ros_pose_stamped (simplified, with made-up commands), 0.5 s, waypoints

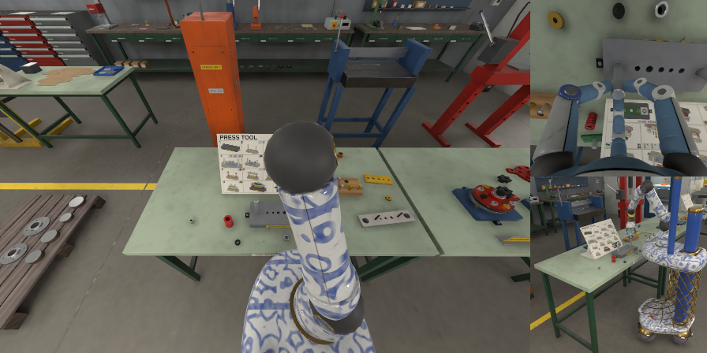R 414 -12 979, 0 0 -100, 45 89 0, 19, tips 0 -19 145, 15 8 145, -14 9 146. Base. Head 0 50. Camera 17 151 1604, 65 0 -76, 0 -100 0
pose: {position: {x: 0.4143, y: -0.0116, z: 0.9790}, orientation: {x: -0.233, y: -0.972, z: 0.001, w: 0.000}}
gripper: {position: 0.0190}
thumb: {thumb_x: 0.0000, thumb_y: -0.0187, thumb_z: 0.1449}
index: {index_x: 0.0152, index_y: 0.0079, index_z: 0.1451}
middle: {middle_x: -0.0144, middle_y: 0.0086, middle_z: 0.1462}
base: {forward: 0.0000, left: 0.0000, turn_left: 0.000}
head: {pan: 0.001, tilt: 0.869}

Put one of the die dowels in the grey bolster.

pose: {position: {x: 0.4358, y: -0.0379, z: 1.0356}, orientation: {x: -0.233, y: -0.972, z: 0.001, w: 0.000}}
gripper: {position: 0.0218}
thumb: {thumb_x: 0.0000, thumb_y: -0.0184, thumb_z: 0.1453}
index: {index_x: 0.0165, index_y: 0.0094, index_z: 0.1460}
middle: {middle_x: -0.0173, middle_y: 0.0095, middle_z: 0.1462}
base: {forward: -0.0001, left: 0.0000, turn_left: 0.000}
head: {pan: -0.001, tilt: 0.869}
